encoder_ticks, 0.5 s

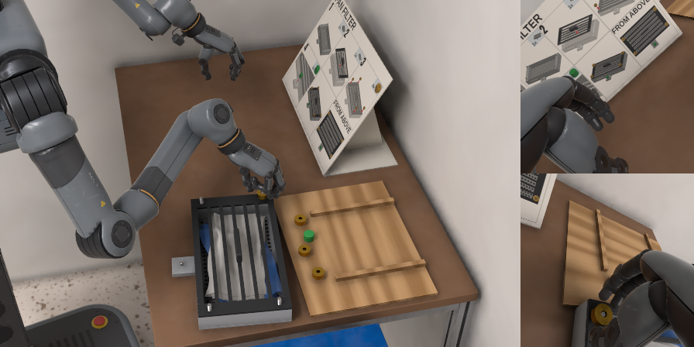R joints 8 26 -34 109 -10 -93 79, 520 -218 72, 0 1 -100, 74 -67 0, 33, tips 16 22 124, 26 71 124, 6 71 124, -13 41 66. L joints 66 68 -88 118 40 -47 67, 573 131 154, -1 2 -100, -95 32 2, 46, tips 17 -16 124, 26 -78 125, 6 -78 125, -15 -78 121. Torso joints 759. Base. Camera -52 -1448 1307, 32 68 -66, 90 -43 -1
2136,2344,1666,3289,1930,991,2946,33,16,22,124,26,71,124,6,71,124,-13,41,66,2804,2827,1048,3388,2499,1514,2814,46,17,-16,124,26,-78,125,6,-78,125,-15,-78,121,759,0,0,2048

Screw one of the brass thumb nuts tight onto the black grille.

2134,2344,1665,3278,1928,1002,2950,18,17,29,124,25,63,125,6,63,125,-13,40,66,2804,2827,1048,3388,2499,1514,2814,46,17,-15,124,26,-78,125,6,-79,124,-15,-79,121,759,0,0,2048
